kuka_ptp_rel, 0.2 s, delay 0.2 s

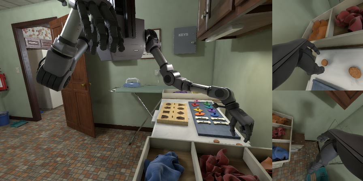R joints 36 42 127 48 -115 26, 487 -386 489, 0 0 -100, 100 0 0, 96, tips 15 -12 123, 26 105 124, 5 106 125, -16 106 122, -40 102 103. L joints 31 0 54 16 -49 -26, 643 237 55, 3 -1 -100, -95 32 -3, 29, tips 15 -16 125, 23 -77 125, 5 -43 74, -11 -40 66, -27 -38 59. Torso joints 792. Base. Camera 797 -548 460, -75 62 -22, 64 76 -5

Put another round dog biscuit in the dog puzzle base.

R: PTP_REL {A1 0.04, A2 -0.08, A3 -0.03, A4 -0.07, A5 -0.04, A6 -0.05}
L: PTP_REL {A1 0.56, A2 -0.04, A3 -1.56, A4 0.30, A5 0.97, A6 -0.46}
L: GRIP(29.3)
